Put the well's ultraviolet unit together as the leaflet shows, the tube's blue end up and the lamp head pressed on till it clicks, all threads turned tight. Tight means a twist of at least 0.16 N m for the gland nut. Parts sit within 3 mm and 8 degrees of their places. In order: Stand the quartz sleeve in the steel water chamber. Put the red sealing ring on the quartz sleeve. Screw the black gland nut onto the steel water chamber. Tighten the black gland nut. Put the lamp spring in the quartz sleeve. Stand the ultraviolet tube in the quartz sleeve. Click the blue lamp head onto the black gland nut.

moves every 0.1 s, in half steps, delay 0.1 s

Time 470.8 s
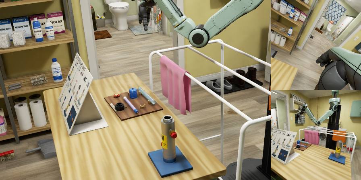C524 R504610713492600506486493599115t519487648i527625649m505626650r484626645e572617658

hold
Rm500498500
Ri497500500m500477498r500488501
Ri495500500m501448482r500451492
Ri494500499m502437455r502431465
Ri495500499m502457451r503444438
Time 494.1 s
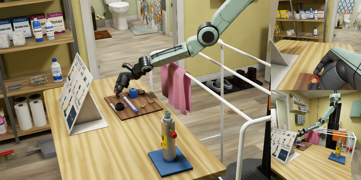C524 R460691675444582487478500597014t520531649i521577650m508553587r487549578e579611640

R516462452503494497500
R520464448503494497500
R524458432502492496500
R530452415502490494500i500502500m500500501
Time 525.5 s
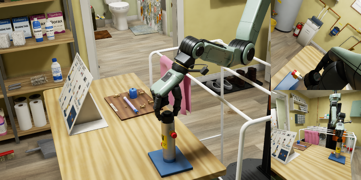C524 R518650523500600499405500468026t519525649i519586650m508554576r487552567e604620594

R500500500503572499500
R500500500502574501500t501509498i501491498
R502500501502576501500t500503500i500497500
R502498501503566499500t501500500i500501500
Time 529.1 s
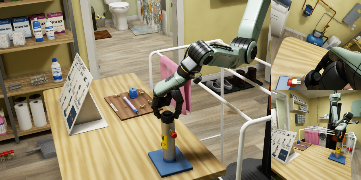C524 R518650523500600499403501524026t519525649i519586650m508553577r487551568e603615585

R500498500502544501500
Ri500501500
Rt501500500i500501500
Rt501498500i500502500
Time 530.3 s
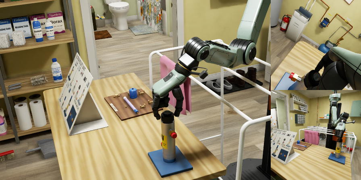C524 R518649523500600501403500477031t519521649i519591650m508552587r487548578e604618590

R499500502498430499500
R499500502498432499500r500500501
R499500502498432499500
R500500500498432499500
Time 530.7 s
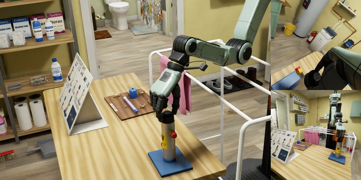C524 R518649523500600501428500431031t519521649i519591650m508552589r487548580e601619596

R498500499498432499500
R498500499498430499500
R500500500499426497500t500502500i500498500
R499500502499424497500t500505500i500495500
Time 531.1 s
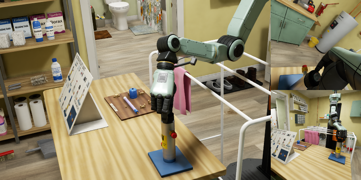C524 R518650522499600501474500404031t519521649i519591650m508552589r487548580e593615597

R499498502499436497500i500495500
R500498500499490497500t500504500i500499500
R500498500498546499500t500502500i501497500
R504500502500570500500t500507499i501492499m500500497r500500497
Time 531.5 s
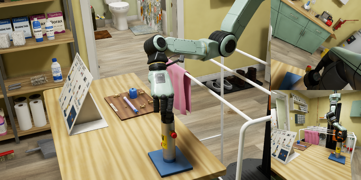C524 R517650523500600500497500400027t519524649i519588650m508552589r487548580e584609595

R502500501500574500500t501511498i501488498m500500496r500500496
R500500500500572500500m500500496
R500500500500570500500t502512498i501486497m500500496r500500496
R500500500500570500500m500500496
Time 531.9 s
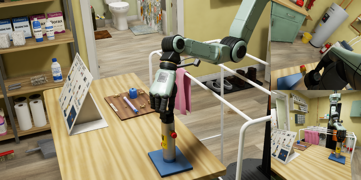C524 R518650523501600500445500417025t519526649i519587650m508552585r487548576e596617598

R500498500501568503500i502487498m500500496r500500497
R501498498501568503500m500500496r500501497
R501500498502570501500
R500500500502570501500t502512498m500500497r500501497
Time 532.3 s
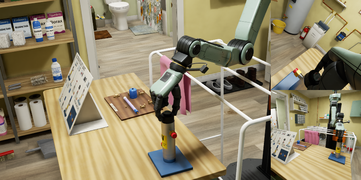C524 R518650523501600499408500462025t519525649i520587650m508552579r487549571e604620594

R501500498502570501500
R501500498502574501500m500501498r500501498
R501500498502576501500t501509498i501491498
R501498498502576501500t500503500i500497500m500500501r500500501
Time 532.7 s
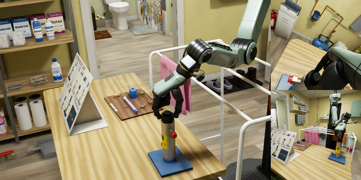C524 R518650523500600499400500510025t519525649i520586650m508553577r487550569e604617588

R500498500503566499500t500499500i500501500
R500498500503512499500
R500500500502454501500t501499500
R501500503500428500500i500501500
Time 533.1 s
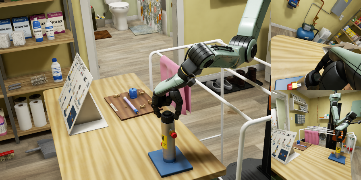C524 R518650522500600500406500533028t519524649i520588650m508553578r487550570e601611580

R501498503500424500500t500497500i500503500
R500498500498426499500t500497500i500504500
R499500497498428499500t500498500m500499502r500499501
R498502499497430501500i500501500m500499506r500499505
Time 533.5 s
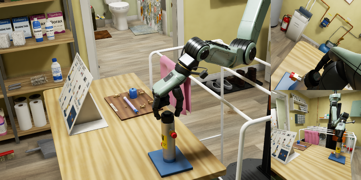C524 R518650523501600501403501477032t519521649i519592650m508553578r487550570e604618590

R499500502497432501500i500499500m500500507r500499507
R499498502498432499500m499501507r500499507
R498498499498432499500m499501505
R498500499498432499500m500500504r500500502
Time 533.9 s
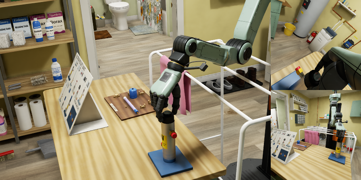C524 R518650523500600500428500431032t519521649i519592650m508552586r487548578e602620596

R500502500499430497500m500500502r500500501
R500500500499428497500r500500501
R499498502498428499500t500502500i500497500
R497498501498426499500t500505500i500494500
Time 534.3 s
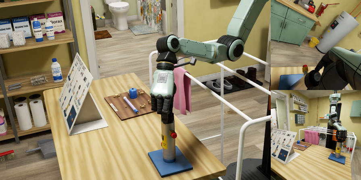C524 R518650523499600500481500402032t519521649i520591650m508552589r487548579e590613597

R498498499499430497500t500505500i500494500
R501498498499456497500t500505500i500499500
R500498500t500501499i500496499
Rt500506499i501492499m500500499r500500498
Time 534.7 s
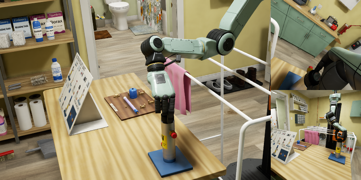C524 R518650523500600500515500401027t520524649i520588650m508552589r487548579e582607594

Rt500510498i501488498m500500496r500500496
Rt500511498i501487497
Rt501512498i502487497m500500496r500500496
R500498500500516500500m500500496r500500497
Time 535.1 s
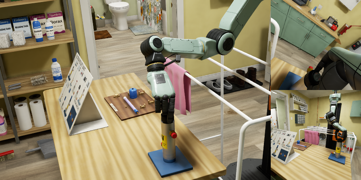C524 R518650522500600500514500401025t520525648i519586650m508552585r487548576e582606594

R501498503502548501500i502488498m500500496r500500497
R501498503502568501500m500500496r500501497
R502498501500574500500
R502498501500572500500m500500496r500501497
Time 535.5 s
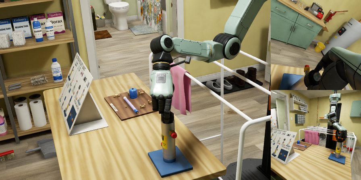C524 R518650523501600500469501405025t519525648i520586650m508552580r487549571e592615597

R500498500499570502500
R500500500501570503500m500501498r500501498
R502498501502568501500
R502498501502568501500m500501499r500502499
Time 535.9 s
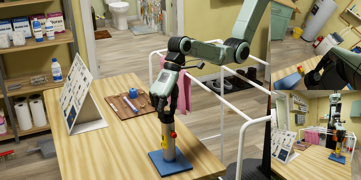C524 R518650523501600500429500429025t519525648i520586650m508553577r487550569e599619597

R500500500502568501500
R500498500502568501500
R500498500502570501500
R500500500502572501500
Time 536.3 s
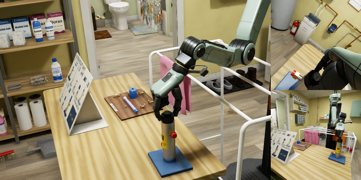C524 R518650523501600499403501475026t519525648i520586650m508554576r487552568e604619593

R500498500502574501500
R500498500504576502500t501506499i500494499
R501498498504576500500t500501500i500501500
Rt500499500
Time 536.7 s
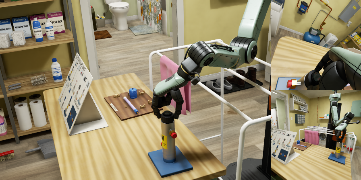C524 R518650523500600499405500531026t519524648i520586650m508554576r487552568e603614583

R500498500502478501500i500501500
R501500503500436500500
R502500505500426500500t500499500i500501500
R501500503500426500500t500497500i501503500
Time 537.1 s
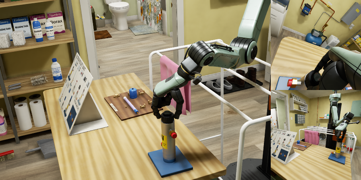C524 R518650523500600500401500512029t519523649i520589650m508554576r487552568e603615584

R498500499500426500500
R499500497498428499500t500499500i500502500m500499502r500499502
R500500500498430499500m500499507r500498506
R499500502498430499500i499500500m500500507r500499506
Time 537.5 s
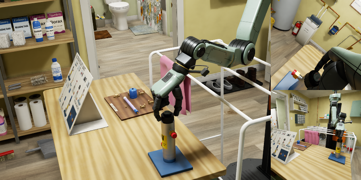C524 R518650522500600501409500458032t519521649i520591650m508553577r487551569e604619593

R499500502498432499500m500500507r500499507
R500500500498432499500m500500507r500499506
R500502500498430499500
R498500499499428497500m500500503r500499502
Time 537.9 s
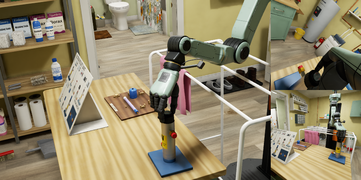C524 R518650523500600500443500418032t519521649i520591650m508552587r487549578e599619597

R498500499501428498500
R499498502498426499500t501503500i500496500m500500501r500500501
R500498500499424497500t500505500i500494500
R500498500499460497500i500494500
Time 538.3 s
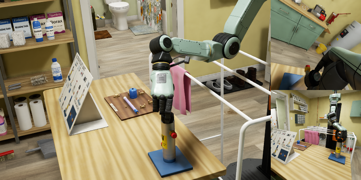C524 R518650523499600500495500400029t519523649i520589650m508552589r487548580e588612596

R500498500498522499500t500499500i500499500
R502500501500562500500t500504499i500496499m500500499r500500499
R504500502500572500500t501509499i501491498m500500497r500500496
R500500500500572500500t501511498i501487497m500500496
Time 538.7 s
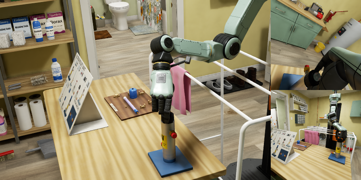C524 R518650523500600500476500403027t519524648i520588650m508552589r487549579e589613597

R498500499500572500500m500500496r500500496
R500500500502570501500m500500496r500500497
R502498501501568503500m500500496r500500497
R502498501501568503500i502489498m500500496r500500497
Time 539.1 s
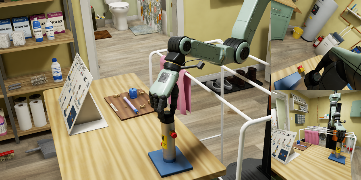C524 R518650523501600500429501429025t519525648i519586650m508552583r487549574e599619597

R500498500502568501500m500500496r500501497
R500498500502568501500m500500496r500501497
R500498500502570501500
R500498500502572501500m500501498r500501497
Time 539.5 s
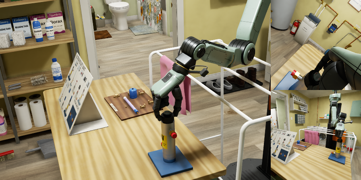C524 R518650523501600500403501474026t519525648i520587650m508553578r487550570e604619593

R500498500502574501500
R500498500502576501500t500505499i500494499r500500499
R500498500502578501500t500501500i500501500m500499501r500499502
R500498500502560501500t501500500
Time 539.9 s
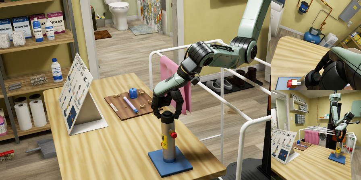C524 R518650523500600499405501531027t519524648i520587650m508553577r487550568e603614583

R502498501502528501500t501500500i500501500
Rt501500500i500501500
R500498500t500499500i500501500
Rt500498500i500502500
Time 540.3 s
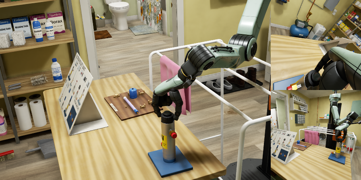C524 R518650523500600500413500550029t519523648i520589650m508552578r487550570e600609577

R499500497501482498500i500501500
R500502500501450498500
R499502502500428500500m500500505r500499504
R501500503500424500500i500501500m500500507r500499507
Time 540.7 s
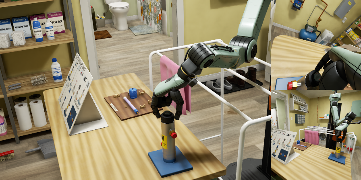C524 R518650523501600501402500519031t519521648i520590650m508552579r487549571e603614584

R501498503500426500500m500500507r500499507
R499500502498428499500m500500506r500500505
R498502499498430499500i499500500m500500505
R498500499498430499500r500500502
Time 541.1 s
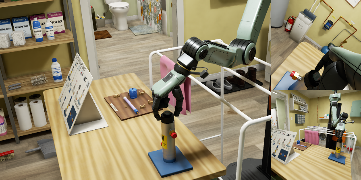C524 R518650523501600502405501470031t519521648i520591650m508552587r487548578e604619591

R500498500496430498500
R501500503496432498500
R499500502498432499500
R498500499498432499500
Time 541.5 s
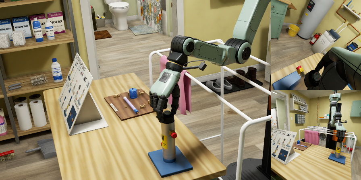C524 R518650523500600501433501426031t519521648i519591650m508552589r487548580e601619597

R498500499498430499500
R500500500499428497500
R500500500499428497500t500503500i500497500
R500500500499426497500t500504500i500495500
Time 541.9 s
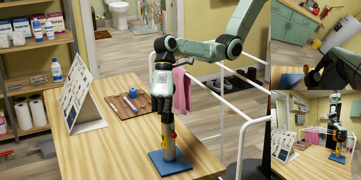C524 R518650522500600501481501402031t519521648i519591650m508552589r487548580e591614597

R499498502t500504500i500495500
R499498502499518497500t500499500i500495500
R502500501498558499500t500502500i500497500
R504498502500570500500t501507499i501494499m500500498r500500498
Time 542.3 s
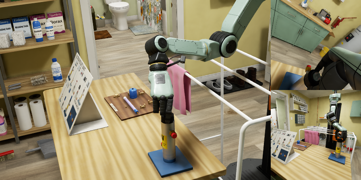C524 R517650522501600500485500401028t519523648i519587650m508552589r487548580e588612596

R502498501500568500500t502512498i502490498m500500496r500500496
R498500499499566502500i502488498
R500500500501566503500t501511499i501487498m500500496r500500496
R500500500502566501500m500500496r500500497
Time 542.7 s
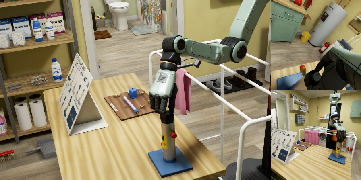C524 R518650523501600500438500421025t520525648i520587650m508552585r487548575e599619597

R500500500502564501500m500500496r500500497
R500500500502562501500m500500496r500501497
R500500500502564501500
R500500500501566503500t501511498m500500496r500501497
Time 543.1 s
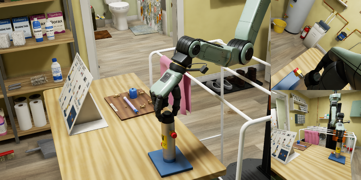C524 R518650523501600500411501455025t519525649i519587650m508552580r487549572e603620595

R500500500501566503500
R500500500502566501500m500501498r500501497
R500500500502568501500t500506499i501494499m500501500r500500499
R500500500502572501500t500499500i500499500m500500502r500500502
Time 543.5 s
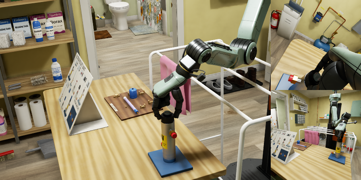C524 R518650523501600500400501505026t520525649i519586650m508553577r487550568e604617588

R500500500502536501500i500501500
R500500500500474500500
R501500503500436500500t501500500i500501500
R501498503500428500500t500499500i500501500
